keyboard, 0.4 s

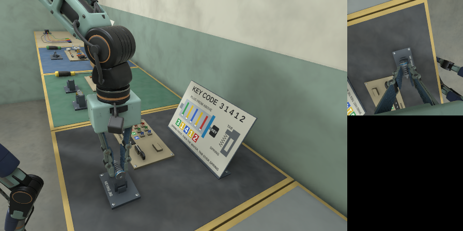R -104 362 379, 0 100 0, -86 0 -52, 19. Camera 437, 4 49 87, 100 -9 0

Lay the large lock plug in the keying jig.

> f7 s1 e1 x19
